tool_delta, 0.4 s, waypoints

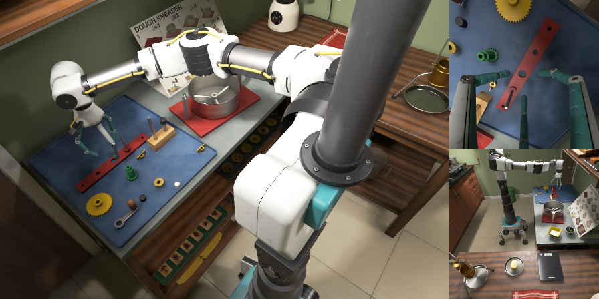R -429 777 643, 4 100 -3, -77 5 63, 72, tips 0 -43 199, 36 21 200, -36 21 199. Base. Camera 1677, -4 78 63, 100 5 0

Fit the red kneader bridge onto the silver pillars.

R500501545500500500501t500500500i500499500m500500500 B500500500
